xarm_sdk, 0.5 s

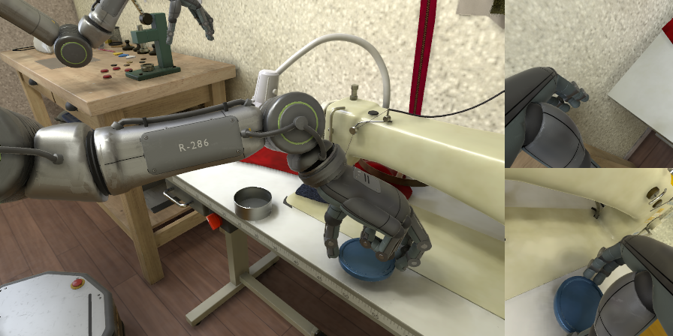R 761 -584 43, 4 -2 -100, 79 -61 4, 79, tips 18 5 148, 28 102 149, 8 102 149, -12 51 67, -26 50 61. L 729 265 254, 0 0 -100, -100 0 0, 114, tips 18 13 147, 25 -124 148, 5 -124 149, -15 -125 145, -33 -123 122. Camera 464 -863 414, 33 80 -50, 92 -40 -4
right.set_servo_cartesian([760.7, -584.4, 42.7, 177.5, -0.3, 52.7])
right.set_gripper_position(590)
right.move_thumb(17.6, 4.8, 147.6)
right.move_index(28.1, 101.7, 149.3)
right.move_middle(7.6, 102.1, 149.2)
right.move_ring(-12.4, 51.4, 66.6)
right.move_little(-26.4, 50.0, 60.6)
left.set_servo_cartesian([728.5, 264.8, 254.3, 179.8, 0.1, -90.0])
left.set_gripper_position(850)
left.move_thumb(17.9, 12.6, 147.0)
left.move_index(25.1, -124.1, 148.4)
left.move_middle(4.7, -124.5, 149.1)
left.move_ring(-14.9, -125.3, 144.6)
left.move_little(-33.4, -123.0, 122.4)

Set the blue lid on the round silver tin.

right.set_servo_cartesian([711.3, -474.0, 71.6, 174.2, -0.9, 74.1])
right.set_gripper_position(478)
right.move_thumb(17.7, 18.9, 147.6)
right.move_index(27.2, 92.7, 149.0)
right.move_middle(7.6, 98.6, 148.7)
right.move_ring(-12.6, 51.7, 66.2)
right.move_little(-25.6, 49.1, 60.7)
left.set_servo_cartesian([728.7, 264.9, 254.2, 179.9, 0.1, -90.0])
